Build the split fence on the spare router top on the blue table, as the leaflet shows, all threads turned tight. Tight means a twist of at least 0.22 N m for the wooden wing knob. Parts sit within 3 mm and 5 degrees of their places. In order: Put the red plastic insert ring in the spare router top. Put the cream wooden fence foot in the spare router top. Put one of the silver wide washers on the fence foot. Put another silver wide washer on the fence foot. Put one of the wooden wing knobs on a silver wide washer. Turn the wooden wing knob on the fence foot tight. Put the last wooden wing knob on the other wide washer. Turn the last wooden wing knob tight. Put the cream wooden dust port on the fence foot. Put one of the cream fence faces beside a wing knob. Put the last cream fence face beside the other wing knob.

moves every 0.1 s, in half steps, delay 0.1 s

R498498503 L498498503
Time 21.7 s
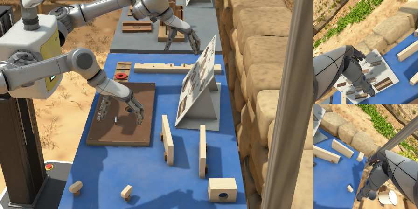C533 R468709549500600500599500486104t509490633i525612635m507613635r489613631e357672531 L522705661500600500401500513103t509510633i525388635m507387635r489387631e476675750

B500500505
B499499518
B498498535
B497497551
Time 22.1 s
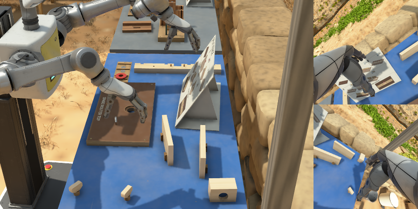C533 R472709553500600501599500490104t509490633i525612635m507613635r489613631e360672531 L522705666500600501400500510103t509510633i525388635m507387635r489387631e474675753

B497497561
B497497567
B497497566
B497497561
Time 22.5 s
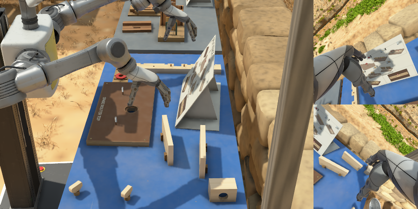C533 R492709575500600500600500508104t509490633i525612635m507613635r489613631e384672533 L521705696500600500400500492103t509510633i525388635m507387635r489387631e459675771

B498497550
B499498534
B499499516
R498498499
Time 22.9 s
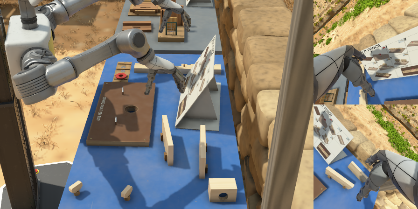C533 R504709593499600500598501520104t509490633i525612635m507613635r489613631e405672537 L517705716500600500402500480103t509510633i525388635m507387635r489387631e444675784

hold
hold
hold
hold
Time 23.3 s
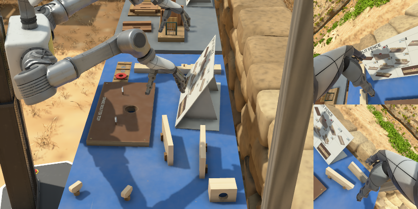C533 R504709592500600500598500521104t509490633i525612635m507613635r489613631e405672538 L516705716500600500402500479103t509510633i525388635m507387635r489387631e443675785

R500496500498498499500
R503494495495496494500
R510488490489492488500
R519482484484486481500
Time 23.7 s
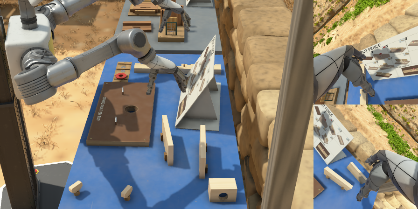C533 R505709591502600498597498523104t509490633i525612635m507613635r489613631e405672538 L516705716500600500402500479103t509510633i525388635m507387635r489387631e443675785

R526476477477478474500
R531468473468474468500
R536460469460470463500
R537450467449464457500
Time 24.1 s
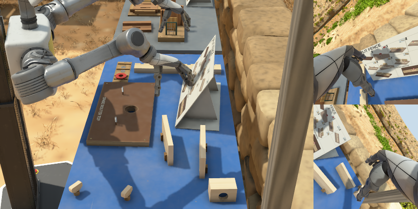C533 R512703585523595481591486540104t509490633i525612635m507613635r489613631e403671537 L516705716500600500402500479103t509510633i525388635m507387635r489387631e443675785

R536442469439460455500
R534432472429456451500e485502497
R529424479419452449500e483504496
R522418489406450447500e481502496
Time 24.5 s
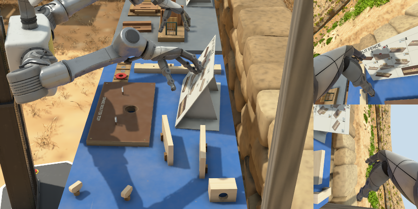C533 R522689578561566456568485572104t509490633i525612635m507613635r489613631e400671537 L516705716500600500402500479103t509510633i525388635m507387635r489387631e443675785

R513418502396450447500e480498498
R501422520387450446500e480500498
R487432540378448444500e478504497
R473450557370446446500e475502497
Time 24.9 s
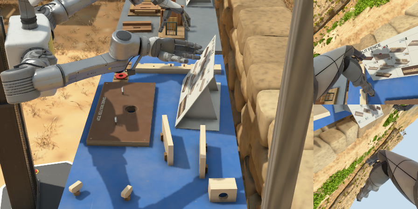C533 R526670580592499460539529588104t509490633i525612635m507613635r489613631e395671536 L516705716500600500402500479103t509510633i525388635m507387635r489387631e443675785

R459470569367448446500e474500499
R447488576364448447500e472502498
R439514574363448449500
R430540569364448450500
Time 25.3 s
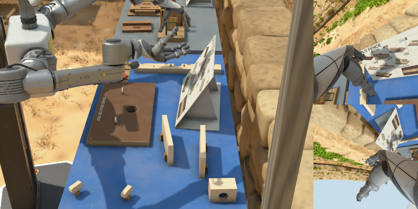C533 R517664596585452523536583543104t509490633i525612635m507613635r489613631e388671536 L516705716500600500402500479103t509510633i525388635m507387635r489387631e443675785

R425578555365448455500
R423608537365446462500e471508499
R422634514366444468500e471508499
R425646482372444477500e474512499
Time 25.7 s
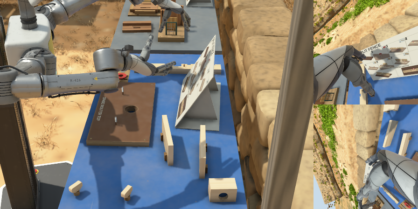C533 R500684609551486585560577477104t509490633i525612635m507613635r489613631e380672536 L516705716500600500402500479103t509510633i525388635m507387635r489387631e443675785

R433638449379450484500e472514498
R447616412389460488500e470516498
R456594384400468494500e470520498
R462580369408476499500e474522499
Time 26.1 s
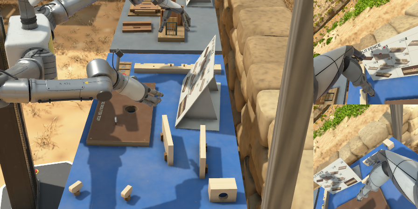C533 R486714595525554580580535452104t509490633i525612635m506613635r489613631e373675536 L516705716500600500402500479103t509510633i525388635m507387635r489387631e443675785

R464570363416482505500e478522500
R463558364423486510500e478520500
R462546369432490514500e481520499
R462536379441494515500e486518500
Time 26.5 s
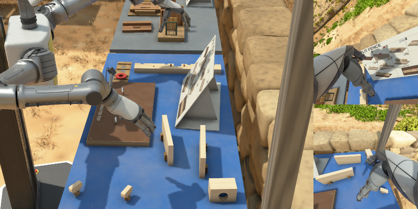C533 R479730565514591540586509450104t509490633i525612635m506613635r489613631e366680536 L516705716500600500402500479103t509510633i525388635m507387635r489387631e443675785

R464528394451498515500e493516500
R467520411459500513500e493514500
R472512432469500513500e498510499
R478508451478500511500e501508498
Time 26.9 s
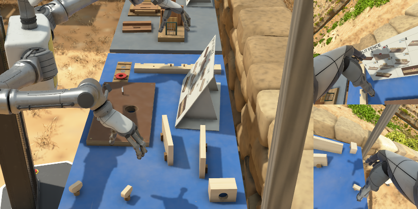C533 R472736542504600509587501450104t509490633i525612635m506613635r489613631e361684536 L516705716500600500402500479103t509510633i525388635m507387635r489387631e443675785

R486502471485502507500e504504498
R492500487
R496498499497500501500
hold
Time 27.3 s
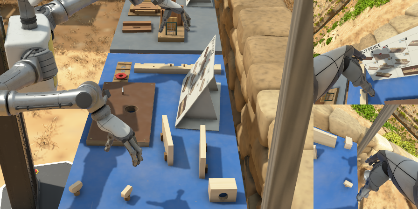C533 R469737536500600501586500450104t509490633i525612635m506613635r489613631e361685536 L516705716500600500402500479103t509510633i525388635m507387635r489387631e443675785

hold
hold
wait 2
R498494503
hold
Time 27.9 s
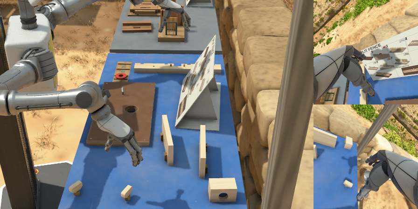C533 R469737537500600500587500450104t509490633i525612635m506613635r489613631e361685536 L516705716500600500402500479103t509510633i525388635m507387635r489387631e443675785

hold
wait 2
Lr500504501
Lr499525498
Li501500500r499561478
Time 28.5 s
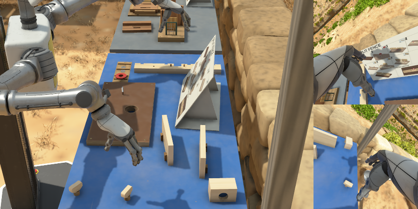C533 R469737537500600500587500450104t509490633i525612635m506613635r489613631e361685536 L516705716500600500402500479103t509510633i525388635m507387635r489389632e443675785

Lr500563450
Lr502540445
Lr502511462
Lr501499487
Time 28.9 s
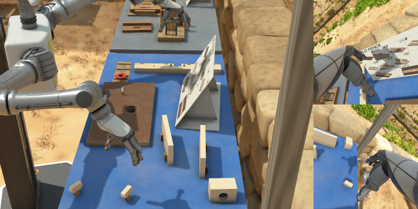C533 R469737537500600500587500450104t509490633i525612635m506613635r489613631e361685536 L516705716500600500402500479103t509510633i526388635m507387635r489457580e443675785

Lr500500495
Lr500500498
Rr500496501
Rr499475499
Ri501500500r499439478
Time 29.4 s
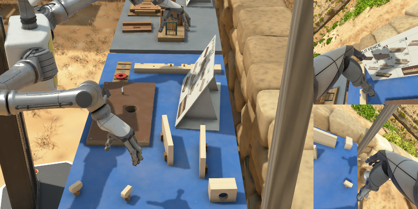C533 R469737537500600500587500450104t509490633i525612635m506613635r489611632e361685536 L516705716500600500402500479103t509510633i526388635m507387635r489456571e443675785

Rr500436450
Rr502460444
Rr502489462
Rr501499488
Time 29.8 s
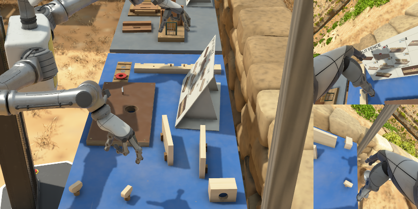C533 R469737537500600500587500450104t509490633i526612635m506613635r489543580e361685536 L516705716500600500402500479103t509510633i526388635m507387635r489456571e443675785

Rr500500496
R496500502t501504501i500497501m500498500 L493500503500502500500t501496501i500503501m500502500
R496508502t501508501i500494501m500494500 L485510507500508500500t501492501i500507501m500506500
R496516502t502510500i500491500m500491500 L474522516500518500500t502490500i500510500m500509500
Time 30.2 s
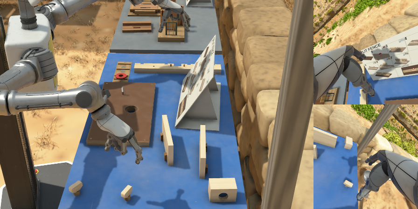C533 R469737537500600500587500450103t509492634i526611635m506612635r489543572e361685536 L516705716500600500402500481103t509508634i526389635m507388635r489456571e443675785

R498520503t502510500i500490500m500489500 L463536525500528500500t502489500i500510500m500511500
R498526503t502510500i500491499m500489500 L454546531498534499500t502490500i500509499m500511500
R499534502t502510500i500491500m500489500 L450550533498538499500t501496500i500504500m500505500
R497542501t502511500i500490500m500489500e509506497 L447552534499540502500t501497500i500504500m500505500
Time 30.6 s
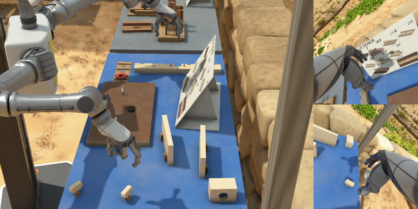C533 R469743537500600500587500450077t511505634i526598635m506598635r489543572e361685536 L508714721501600500400501501076t511495634i526402635m506402635r489456571e438681795

R497546501t502510500i500489500m500489500 L446554533499540502500t500497500i500501500m500502500
R497548501t502510500i500489500m500489500 L446554533499540502500t500501500i499500500m500501500
R496548502t502510500i500489500m500489500 L446554536499540502500t500499500i499500500m500501500
R496548502t501509500i500489500m500489500e515504496 L448554537499540502500i500501500
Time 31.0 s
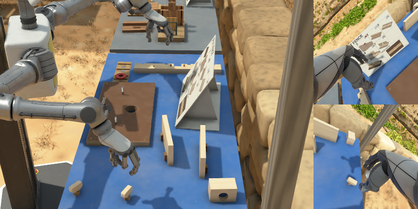C533 R469753537499600500587501450051t513518634i526585636m506585635r489543572e362685535 L497725727501600500405500530073t511493634i525404635m506404635r489456571e428690809

R497548501t501507500i500495500m500495500 L447554534499540502500t500499500
R497546501t500502500i500496500m500496500 L448554532499540502500
R497544501t500502500 L447556534499540502500e441518542
R499538502i500496499m500497499r500501499e519488496 L447554534499540502500
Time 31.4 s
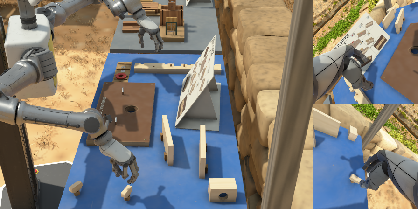C533 R469764537499600500587501450035t514525634i526577636m506576635r489543572e365685535 L487737734500600500417500556071t512493634i525405635m506405635r489456571e416697820

R499530502t500499500i500499500m501500500e521484498 L446554536500540500500
R497522501t499500500m501500500e518486498 L447554534500540500500
R497516501t500501500 L447554534499540502500
R497514501 L447554534499540502500
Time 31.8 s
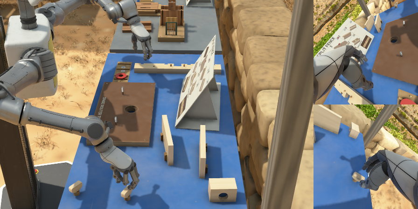C533 R469770537500600500587500450034t514525634i526575636m507575635r489544571e369683534 L476749740501600500437500578071t512493634i526405635m506405635r489456571e404700827

L447556534499540502500
L447556534499540502500
L447554534502540501500
L447554534502540501500
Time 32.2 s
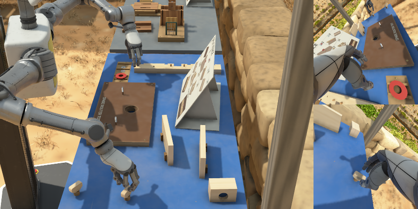C533 R469772537500600500587500450033t515526634i526575636m507575635r489544571e370683534 L465760747501600499462501593071t512493634i526405635m506405635r489456571e395702831

L447554534501540503500
L449554535499540502500
L450552533500538500500
L456548528502534501500
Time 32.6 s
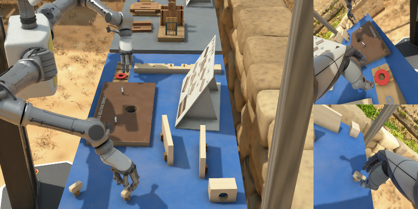C533 R469772537500600500587500450033t515526634i526575636m507575635r489544571e370683534 L454772754501600499491501600071t512493634i526405635m506405635r489456571e389705833

L470540518502522501500
L484530509501512503500
L494518505
hold
